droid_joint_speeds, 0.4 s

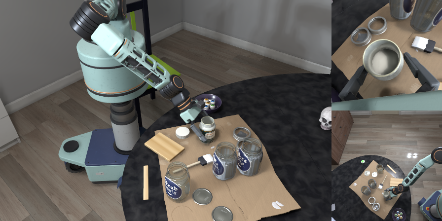R joints 96 73 47 106 22 -21 98, 427 -519 47, 60 -35 -72, -51 -86 0, 80. Torso joints 166. Camera 279 -1397 861, -1 78 -62, 100 -2 -5

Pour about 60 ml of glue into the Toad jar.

[0.00, -0.02, 0.00, 0.01, 0.01, 0.00, 0.00, 0.28, 0.000]
